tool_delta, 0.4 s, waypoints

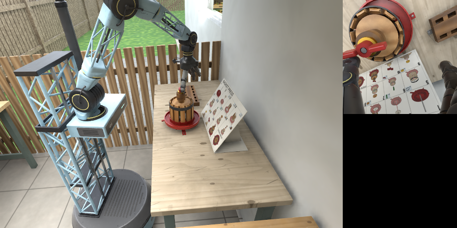R 77 559 1221, 0 100 1, 45 -1 89, 152, tips 0 -90 177, 30 124 157, 0 90 178, -30 122 159. Base. Camera 829, -3 54 84, 100 6 0

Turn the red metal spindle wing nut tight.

R546500500498500500500t500496498i500500500m500500500r500503497 B500500500
